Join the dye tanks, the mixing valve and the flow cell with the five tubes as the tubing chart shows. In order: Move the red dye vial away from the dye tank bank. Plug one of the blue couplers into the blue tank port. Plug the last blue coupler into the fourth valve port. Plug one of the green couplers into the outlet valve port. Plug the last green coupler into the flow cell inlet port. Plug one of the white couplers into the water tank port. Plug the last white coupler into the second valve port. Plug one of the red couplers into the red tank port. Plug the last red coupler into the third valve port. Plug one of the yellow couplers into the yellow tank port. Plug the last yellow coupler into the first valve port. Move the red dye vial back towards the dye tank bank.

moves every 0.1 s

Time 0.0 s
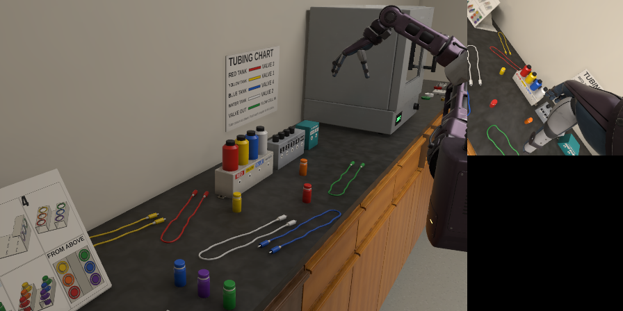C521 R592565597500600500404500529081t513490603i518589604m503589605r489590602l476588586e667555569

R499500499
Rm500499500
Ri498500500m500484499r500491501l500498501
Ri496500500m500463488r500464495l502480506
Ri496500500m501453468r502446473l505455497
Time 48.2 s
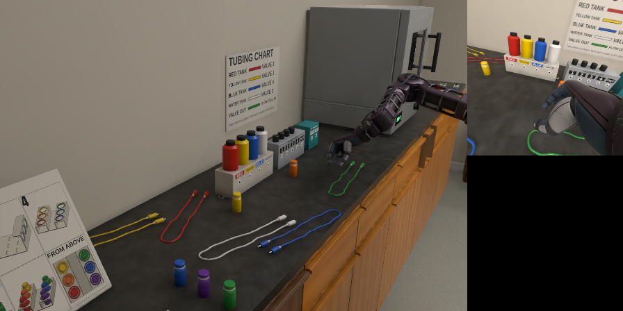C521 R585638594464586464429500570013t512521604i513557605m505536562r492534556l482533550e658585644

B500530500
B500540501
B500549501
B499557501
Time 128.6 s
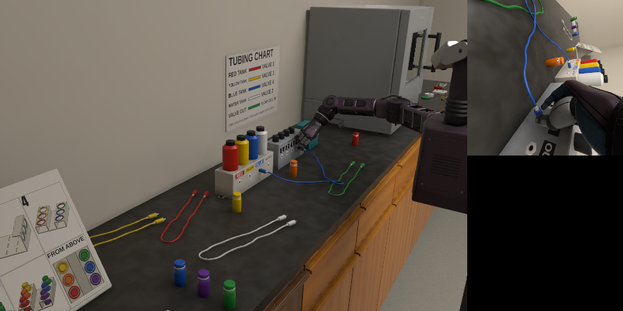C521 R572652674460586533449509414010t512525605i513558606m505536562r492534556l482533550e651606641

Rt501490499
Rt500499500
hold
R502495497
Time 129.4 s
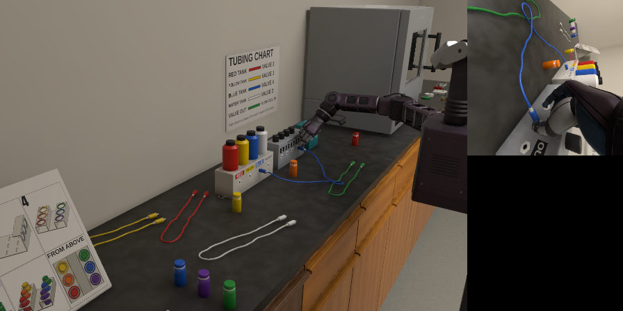C521 R574648673460586533449509414019t513517605i512561605m505537562r492534556l482533550e655603642

hold
R501497498
hold
hold
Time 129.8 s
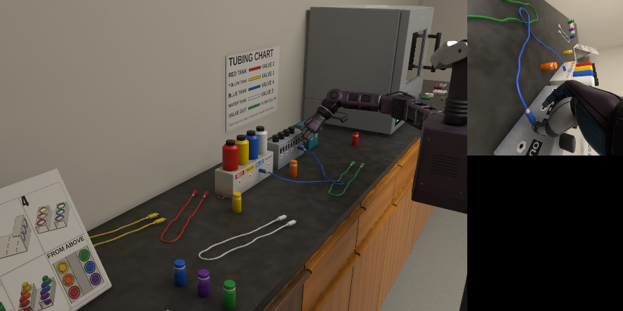C521 R575645672460586533449509414019t513517605i512561605m505537562r492534556l482533550e656602642

hold
Rt499498501i501504501m500500504
Rt499489501i502513501m499502517
Rt500479500i504520500m498518535
Rt500476498i505522498m499546538
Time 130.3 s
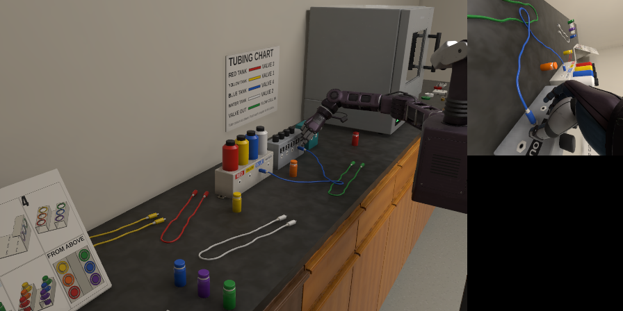C521 R575645672460586533449509414045t512503606i515577606m504544589r492534556l482533550e656602642

Rt500482497i505514498m501546525
Rt500490498i504509498m502536508
Rm501516500
Ri501502500
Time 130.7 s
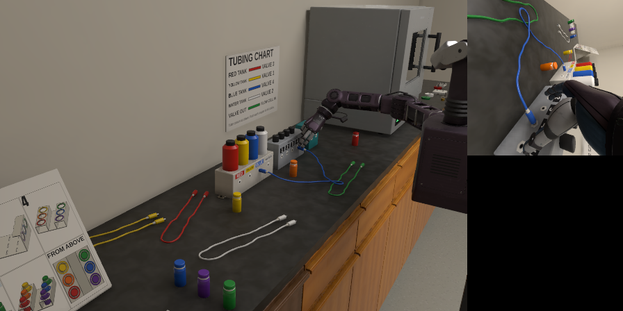C521 R575645672460586533449509414081t512489603i520589604m505588605r492534556l482533550e656602642

hold
Rt500505502i500493502m500494500
R500500499501500501500t500512501i500485501m500488500
R500502499501500502500m500488500
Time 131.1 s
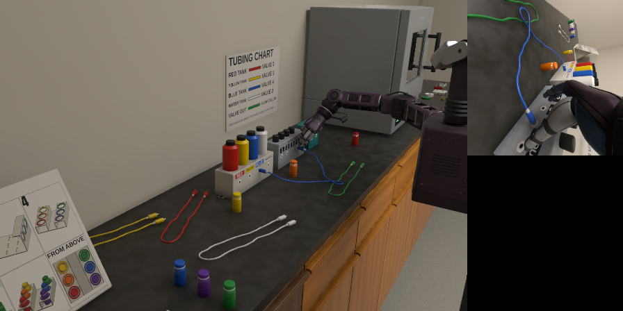C521 R575645672459585533449509414072t512495604i520578606m505581605r492534556l482533550e656602642

R499503499501501503500t500510500i500490499m500488500
R499503499502501503500i500489500m500488500
R499503499502501503500t500505499i500487500m500488500
R499503498502501503500t500510500i500488500m500488500
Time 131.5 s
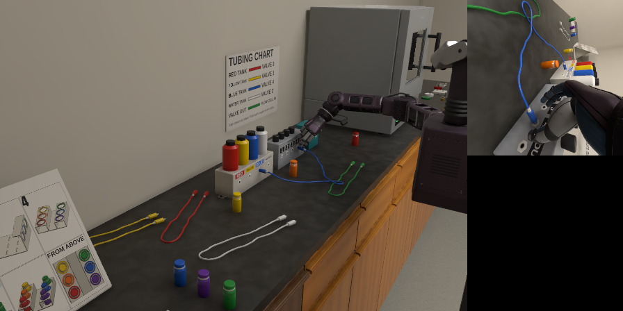C521 R574646672457583536448509415048t513505605i520564605m505566605r492534556l482533550e658604642

R499503499501501503500t500512500i500495500m500490500
R500503499502501503500t500510500i500495500m500495500
R500503499502501503500t500510500m500496500
R500503499502501502500t500505499i500495499m500496499
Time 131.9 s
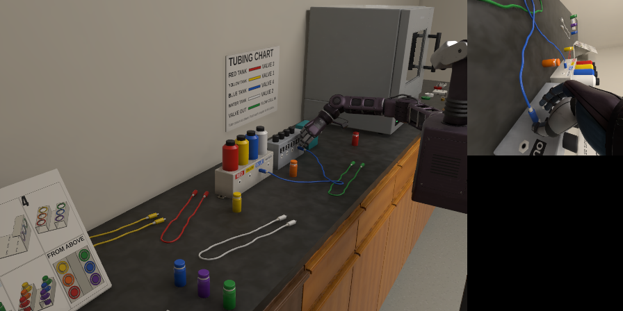C521 R574648673454580538446509416028t513518605i520558605m505559605r492534556l482533550e660605642

R499503499502501502500t500503500i500499500m500499500
R499503498502501503500t501507499i500496500m500496499
R499503498502501503500t501516496i499492499m500493498r500500498l500500498
R499503499501501503500t500504500i500499500m500499500r499500500l500501500
